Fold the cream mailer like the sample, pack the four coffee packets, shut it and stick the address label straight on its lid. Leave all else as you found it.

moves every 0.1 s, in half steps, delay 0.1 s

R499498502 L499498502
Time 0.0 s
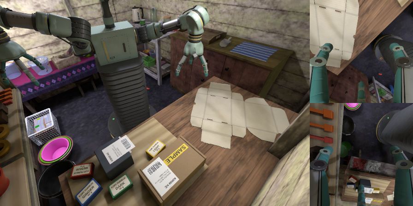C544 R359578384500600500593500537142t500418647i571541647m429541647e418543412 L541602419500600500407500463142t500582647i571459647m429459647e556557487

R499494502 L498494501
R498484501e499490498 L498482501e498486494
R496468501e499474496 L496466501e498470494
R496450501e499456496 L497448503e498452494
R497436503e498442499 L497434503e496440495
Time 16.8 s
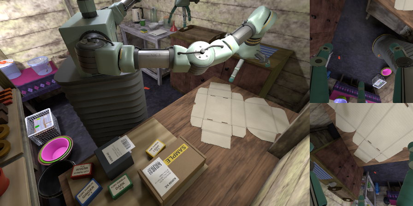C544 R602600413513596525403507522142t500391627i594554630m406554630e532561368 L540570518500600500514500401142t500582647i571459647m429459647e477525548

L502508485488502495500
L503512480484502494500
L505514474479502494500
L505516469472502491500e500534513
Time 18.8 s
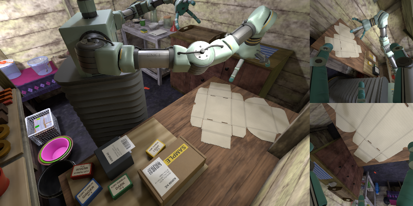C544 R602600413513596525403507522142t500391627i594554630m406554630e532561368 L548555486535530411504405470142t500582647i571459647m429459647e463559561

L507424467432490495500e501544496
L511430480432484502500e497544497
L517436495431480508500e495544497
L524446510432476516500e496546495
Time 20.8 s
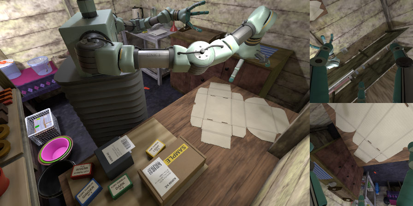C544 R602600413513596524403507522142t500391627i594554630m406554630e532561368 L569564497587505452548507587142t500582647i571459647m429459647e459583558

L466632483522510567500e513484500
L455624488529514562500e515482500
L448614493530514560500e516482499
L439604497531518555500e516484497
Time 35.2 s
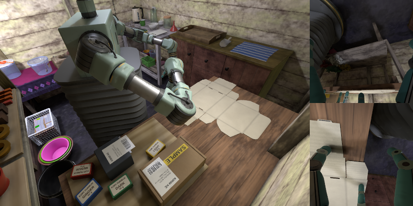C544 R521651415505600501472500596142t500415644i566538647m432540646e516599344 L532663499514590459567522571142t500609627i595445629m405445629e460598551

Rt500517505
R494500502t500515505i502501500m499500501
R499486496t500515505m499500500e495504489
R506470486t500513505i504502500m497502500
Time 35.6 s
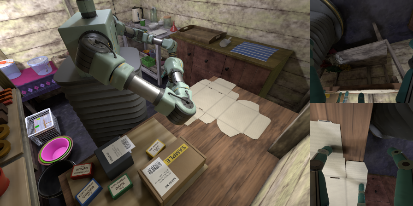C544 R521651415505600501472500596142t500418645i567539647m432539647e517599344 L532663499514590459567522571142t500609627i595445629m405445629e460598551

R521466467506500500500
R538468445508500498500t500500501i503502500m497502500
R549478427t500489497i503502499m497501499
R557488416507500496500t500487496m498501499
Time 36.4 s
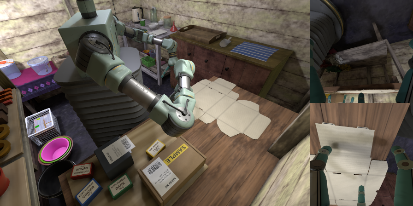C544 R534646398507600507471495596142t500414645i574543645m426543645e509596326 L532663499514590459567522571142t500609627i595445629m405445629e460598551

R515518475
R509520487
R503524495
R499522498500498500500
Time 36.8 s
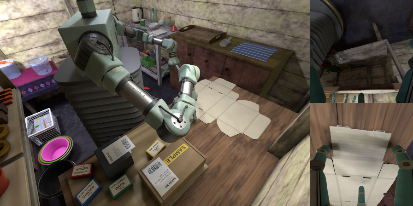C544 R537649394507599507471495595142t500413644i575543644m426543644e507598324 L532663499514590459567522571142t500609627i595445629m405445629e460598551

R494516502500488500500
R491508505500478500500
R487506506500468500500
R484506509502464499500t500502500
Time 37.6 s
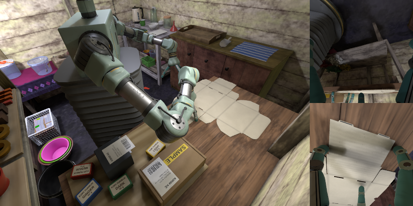C544 R534651396505600509453495588142t500411642i576543644m426543644e507599326 L532663499514590459567522571142t500609627i595445629m405445629e460598551

R470506534
R470506534501504498500t500505503i497500501
R470504534t500506503e504520528
R470504534502504499500t500505503i497502501m502499501
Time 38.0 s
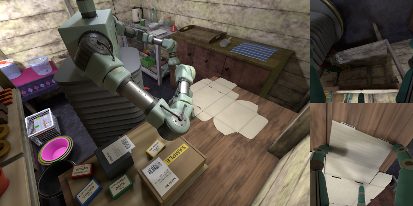C544 R531651401505600508453495588142t500411643i578541643m426543644e509600329 L532663499514590459567522571142t500609627i595445629m405445629e460598551

R471504536502506499500t500507503i493499503m506496503
R469504536t500508503i491498504m508495504
R471504536
R471504536502504499500i496497502
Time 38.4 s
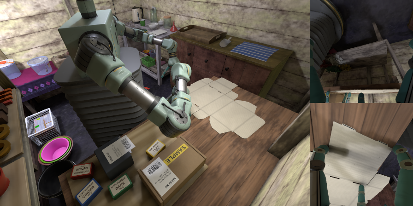C544 R527652406506600507455496589142t500410642i574543644m431540647e510602333 L532663499514590459567522571142t500609627i595445629m405445629e460598551

R470502534502504499500t500508504i500498501m500499500
R470502534504504501500t500508504i502498500m498501499
R470500534504504501500t500507504m497502499
R472500531t500506503i500499500m497502499
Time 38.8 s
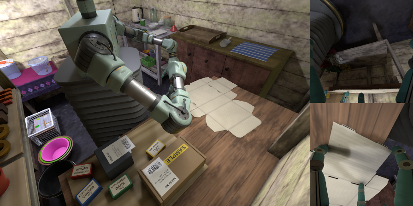C544 R524652411507599507457496590142t500410642i574542645m432539648e512602338 L532663499514590459567522571142t500609627i595445629m405445629e460598551

R478502525502504501500t500504502i501502500m494504497
Rt500505502i501502499m495503497
Rt500506502
R492500502t500507503
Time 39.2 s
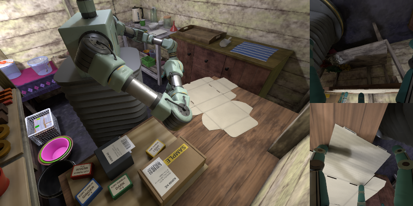C544 R521652414507599507458497591142t500409642i575543644m426543645e513603341 L532663499514590459567522571142t500609627i595445629m405445629e460598551

Rt500508503
Rt500509504
R501490498503498503500t500505501i503502498m496502498 L505504496500502500500
R512472490503496503500 L517516493500504500500
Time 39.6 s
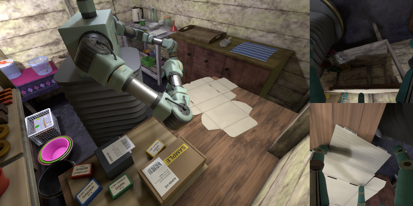C544 R521652414507599507459497591142t500410642i575543644m425543644e513603341 L532663499514590459567522571142t500609627i595445629m405445629e460598551

R539460476503488503500t500501499i504503497m495503496e506474477 L528526490500508500500
R570462456499476502500t500497498e504472470 L533532486500508500500
R598476437496464501500t500492496i504502497m496502497e496480466 L535534485500510500500
R616490426494456502500e493486471 L535536485500510500500
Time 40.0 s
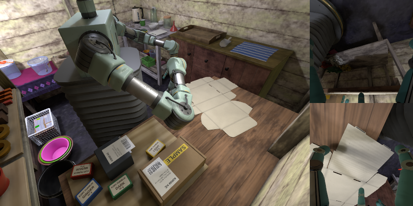C544 R528647411505600508452496588142t500412642i579546641m421546641e514598337 L536667498512590458570522568142t500609627i595445629m405445629e465601546

R626496419494454502500t500493496i504502497m496502497e496490478 L537536485500510500500
R630500418494452502500 L536536487502508499500
R632500417494452500500t500495497i504502497m496502497 L536536487501508498500
R630500418494452500500t500497498 L536536487501508498500
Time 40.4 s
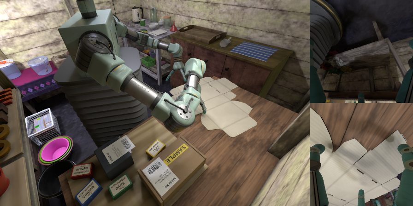C544 R547647399502600505432497573142t500404637i583548638m417548638e514597334 L542674496510590458573523564142t500609627i595445629m405445629e471604540

R630500418494452500500t500496497i504502497m496502497 L535530483499508498500
R630500418494452500500i503502497 L531522476500506500500
R621504422494454500500t500497497i503502497m497502497 L526512467500504500500
R607508433494456500500t500498498 L521502458
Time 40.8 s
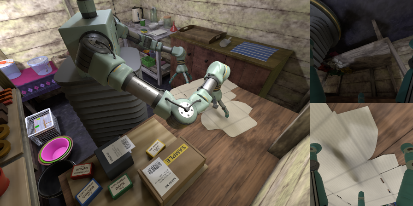C544 R568647386500600503416499554142t500400634i587550635m413550635e517594338 L548679493508590457576522561142t500609627i595445629m405445629e477607533

R583516448496466499500 L519496451
R554524465496478499500 L516492447
R532530480 L514492454
R512536490 L508492471
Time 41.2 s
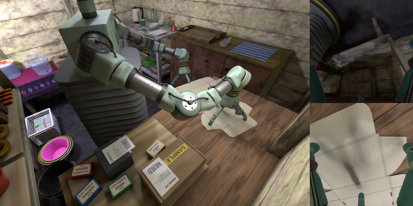C544 R582650378499600500408499538142t500398633i588551634m412551634e520593344 L551679486508590457576522561142t500609627i595445629m405445629e480608529

R503532495 L502474487
R498522499 L500436494
L500400494502500499500
L505378488504500501500
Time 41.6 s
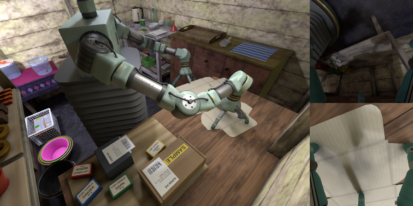C544 R583654377500600500407500537142t500398633i589552633m411552633e520594346 L552674483508590457576522561142t500609627i595445629m405445629e481605530

L509372481507500502500
L514372471509500503500m500501500
L519374459513500502500
L524380449516500504500
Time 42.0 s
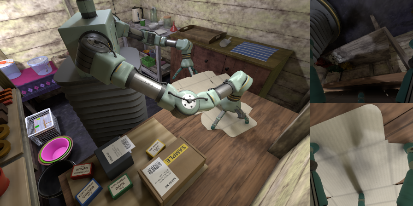C544 R583654377500600501407500537142t500398632i589552633m411552633e520594346 L554655480508592461576520562142t500609627i595445629m406446630e486595533

L531388435518502503500
Rm500499500 L537402420518502505500m498499498
L544418408520500504500m497498498
L549434398522500504500m497498497
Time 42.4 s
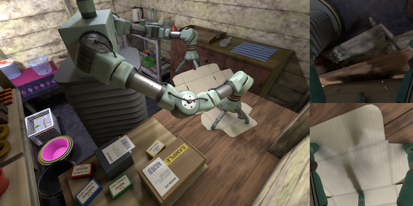C544 R583654377500600502407499537142t500398632i589552633m411552633e520594346 L559638471506595469576516563142t500609627i595445629m407446630e498584526

L552450388524500503500m496498497
L555466384526500505500
Ri500498501 L557486381522500504500m496499496
L555506382516500504500
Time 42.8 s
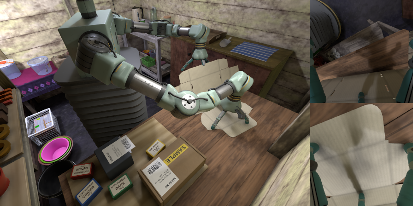C544 R583654377500600502407499537142t500398632i589552633m411552633e520594346 L567631455503598482576510565142t500609627i595445629m406445630e511575505

Rt500500501 L552530387
Rm499498500 L549550392
L541562406
L532562426m496498496
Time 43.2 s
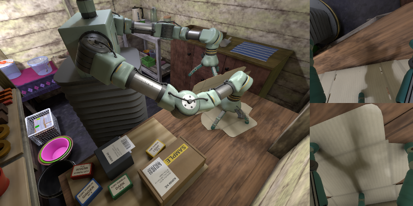C544 R583654377500600501407500537142t500397633i590552633m412552633e520594346 L576635437501599486576508565142t500609627i595445629m406446629e515575479

Ri498498501 L515544460
L496510501
Rt500501500 L480480531
Ri499498501 L468460555
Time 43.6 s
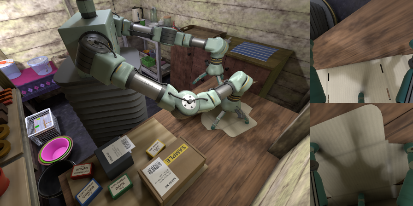C544 R583654377500600501407500537142t500397633i589551633m411551633e520594346 L579641431502599486576508565142t500609627i595445629m405445629e515576472

L461448574e498496626
L455444588500500500500e492488636
Rt500502501 L450446598498500499500
L453456589496500499500
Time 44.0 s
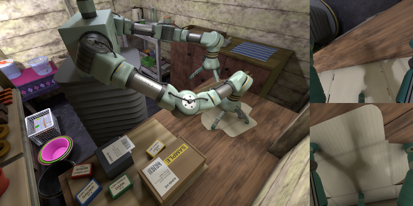C544 R583654377500600500407500537142t500397632i589551633m411551633e520594346 L574633441503599486576507565142t500609627i595445629m404445629e514575493

L466472562
Rt500502502m500499501 L482486532m498499498
hold
hold
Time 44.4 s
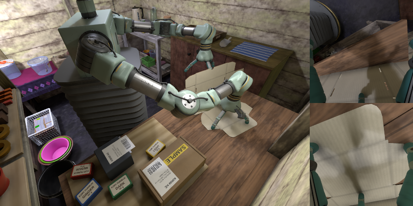C544 R583654377500600500407500537142t500397632i589551633m410551633e520594346 L569629451503599484576508565142t500609627i595445629m404445628e511574504

Rm501499501
Lm499499498
hold
Lm499499498
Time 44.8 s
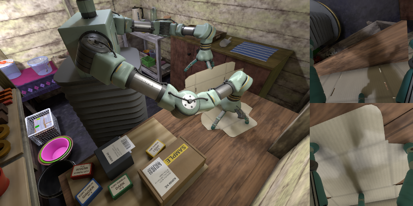C544 R583654377500600500407500537142t500397633i589551633m410552633e520594346 L569629451503599484576508565142t500609627i595445629m405445629e511574504

Rm501498501 L499498502
hold
Rm502498501 Lm498499498
hold
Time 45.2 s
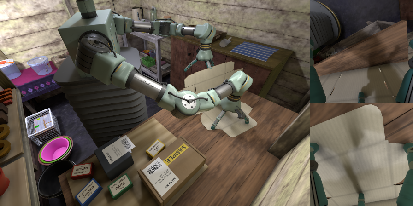C544 R583654377500600500407500537142t500397633i589551633m411551633e520594346 L569629451503599484576508565142t500609627i595445629m407446631e511574504

hold
R495490506m502499501 L479504542493500498500
R494470514499502498500t500509506i488493508m511493508 L460514583485500498500
R493450525499512498500t500518510i476487513m524486513 L445530616478500496500
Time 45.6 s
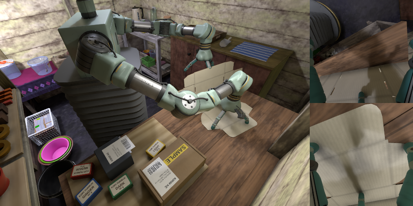C544 R583654377500600500407500538142t500399634i587550635m413550635e520594346 L567630455503598482576509565142t500609627i595445629m407446631e509576510

R491434540499524498500t500527511i464480514m535480514 L438546623476500497500
R490426549500536500500t500525509i467481510m533481510 L441570611475500495500
R487426556500544500500t500524508i471483506m529483506 L447592597478500496500
R489428560500546500500t500509504i491495503m510495503 L457612580480500496500
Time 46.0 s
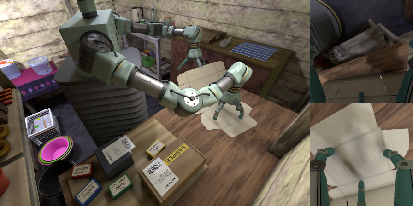C544 R582643384501600500414500552106t500430647i549528649m451528650e522590346 L558639473506595469576516563142t500609627i595445629m407446630e495586529

R490432564500546500500t500494501i512507500m488507500 L464624569480500497500
R491436569500546500500t500483497i526515496m474515496 L470634555482500497500
R492442578500546500500t500490498i519511496m480511496 L476640545484498496500
R493450588500548500500t500495498i511506496m489506496 L483644526489498497500
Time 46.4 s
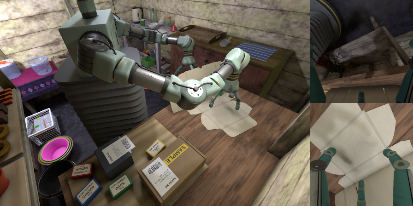C544 R581634395501600500430501571138t500421647i566538648m435538648e526584351 L553660482507591460576521561142t500609627i595445629m407446630e484599533

R492458594500546500500t500504499i500500498m500500498 L491638511
R491468595500546500500t500503499 L496600499498500499500
R489476591502540499500t500507500i497498500 L497556497
R486488579502530499500t500503501m501500501e510494568
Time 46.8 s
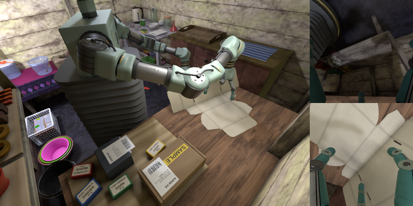C544 R580628409501600499449501586135t500425646i566538646m435538647e529579361 L552678484508590457576523561142t500609627i595445629m407446630e481608528

R481498568t500508502i492495503m508496503
R477510557t500501500i497498500m503498500
R477518549t500506499i493496499m506496499
R478522540t500501500i498499500m500500499
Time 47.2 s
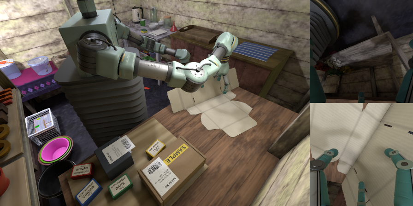C544 R577629420501600500456500590123t500430647i560534647m440535648e529580368 L552679484508590457576522561142t500609627i595445629m407446630e481608527

R481526535t500509501i487493502m511493502
R481528528t500502500i496498500m503498500
R483530528t500508499i495497499m506497499
R484530524t500507499i500500498m505497498
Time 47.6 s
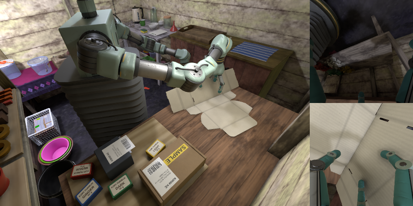C544 R575634425501600500456500590108t500437647i552530648m446531648e528583371 L552679484508590457576522561142t500609627i595445629m407446630e481608527

R487532520t500508499i496498499m508496499
R488532516t500507500m504498500
R488534516t500507500i493496500m504498500
R491532511t500507500i495497500m504498500
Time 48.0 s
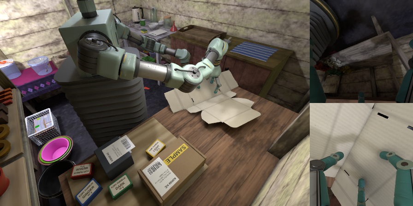C544 R573639428501600500456500590094t500446647i548528647m452528647e527586374 L552679484508590457576522561142t500609627i595445629m407446630e481608527

R493530506500500500500t500506500i493496500m508496500
R495530504t500506500m504498500
R496528501i493496500m507496500
R496526501t500504500i496498500m504497500
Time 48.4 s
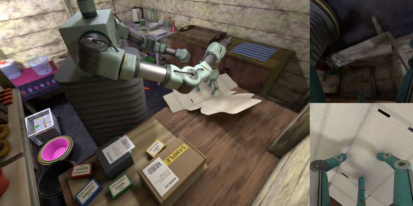C544 R572645430500600500456500590079t500454647i542524647m458524647e526589376 L552679484508590457576522561142t500609627i595445629m407446630e481608527

R498522499t500505500i493496500m507496500
R497520497t500505500i496498500
R497520497t500505500i496498500m504498500
R497520497t500505500i496498500m505497500
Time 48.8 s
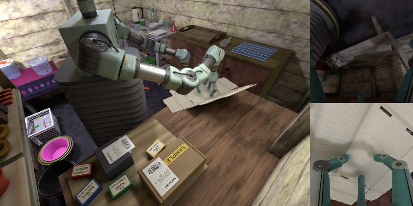C544 R572649430500600500456500590066t500459647i536521647m464521647e525591377 L552679484508590457576522561142t500609627i595445629m407446630e481608527

R499522496t500505500i496497500
R499524496t500504500i496497500m504497500
R498528494t500504499i494497499m505497499
R498530494t500510497i484493496m514492496
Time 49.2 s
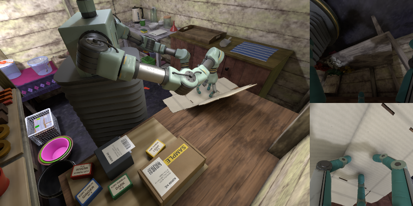C544 R573650430501600501455499589060t500464646i536519646m467518647e525591377 L552678484508590457576522561142t500609627i595445629m407446630e481608527

Rt500516495i476488493m522488492
Rt500518495i474486492m523487491
Rt500514497i485491495m513493495
Rt500491504i514508506m485509506
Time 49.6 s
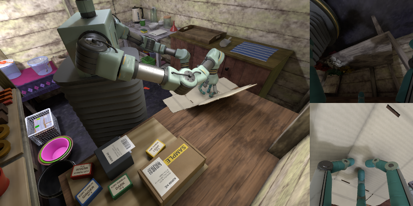C544 R574652428502600498456503590016t500477641i512507639m489506638e524592378 L552678483508590457576522561142t500609627i595445629m407446630e481608527

Rt500485506
Rt500483507
Rt500485506i515509505m486509505
R493524498t500486505i514509504m488508504
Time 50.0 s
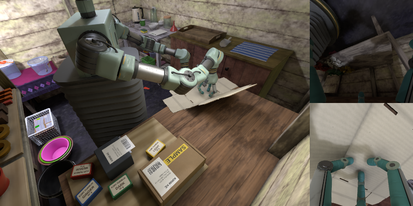C544 R573651430502600499456502590041t500469645i523513644m475513644e525591378 L552678484508590457576522561142t500609627i595445629m407446630e481608527

Rt500486504i514509504m488508503
Ri514509504m489508503
R501500498500500500500t500486503i513509504m489508503
Rt500486503i513509504m490507503
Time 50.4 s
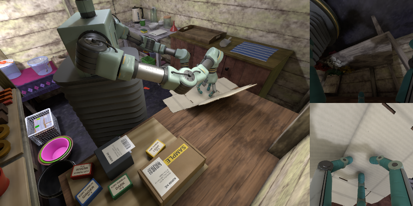C544 R573650430502600499456501590051t500466647i528516645m470518646e525591378 L552678484508590457576522561142t500609627i595445629m407446630e481608527

Rt500487503
Rt500498501i510507503
Rt500505499m496501501
Rt500507498m498500501
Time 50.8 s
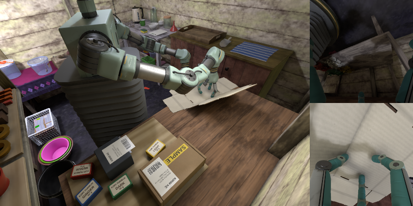C544 R574650430502600499456501590066t500457649i533519647m464522648e525591378 L552679484508590457576522561142t500609627i595445629m407446630e481608527

R490514495501500502500t500507497i507505501m500498500 L497496497
R487526491t500505499i506505501m502498500 L496496495
R486530489501500504500t500503499i505504501m503497499 L496496495499500498500
Rm505497499
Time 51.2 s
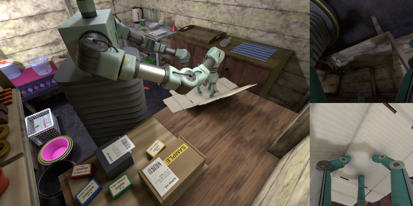C544 R573650430501600501456500590062t500464647i533519647m462521648e525591377 L552678483508590457576522561142t500609627i595445629m407446630e481608528

R489528491i505504502m507496500
Ri505504502m510496499
Rm511495499
Rm513495499
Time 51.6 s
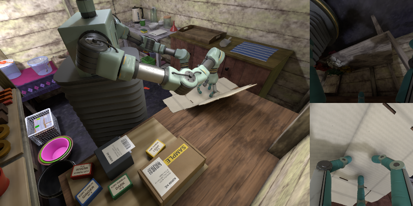C544 R573650430501600502456499590059t500465646i532519646m464520647e525591377 L552678483509590457576522561142t500609627i595445629m407446630e481608528

Rt500500501m512495499
Ri504503503m510496499
L499496496
Ri504502503
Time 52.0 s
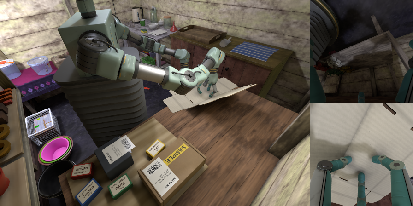C544 R573650430500600500455500589051t500466646i531519646m475515646e525591378 L552678483509590457576522561142t500609627i595445629m407446630e481608528

Rm498501501
Ri505501503m495502501
Rt500499501m494503501
Rm493503501
Rm493503501
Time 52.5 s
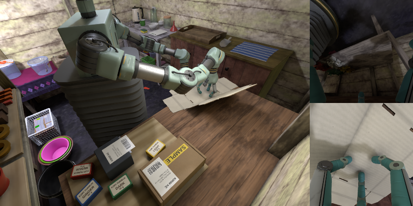C544 R573650430500600500455500589051t500466646i530519646m473516646e525591378 L551678483509590457576522561142t500609627i595445629m407446630e481608528

R499498498500500500500t500498501i505500503m494503501
hold
Rm495503501
Ri505499502m499501500
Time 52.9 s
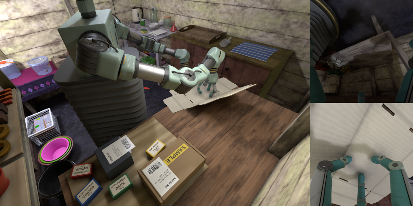C544 R573650430499600500455500589057t500464647i532519648m468518647e525590379 L552678483509590457576522561142t500609627i595445629m407446630e481608528

Rt500501499i503499501m502499500
R492508494
R491520490501500496500 L499498498
R493526490i503499500
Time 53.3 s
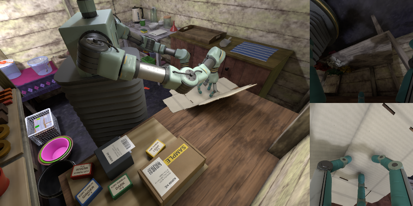C544 R573650430499600500455500589056t500465647i531518648m469518647e525591378 L552678483509590457576522561142t500609627i595445629m407446630e480608528

Ri503499501
Ri503499501
Rm501500500
hold
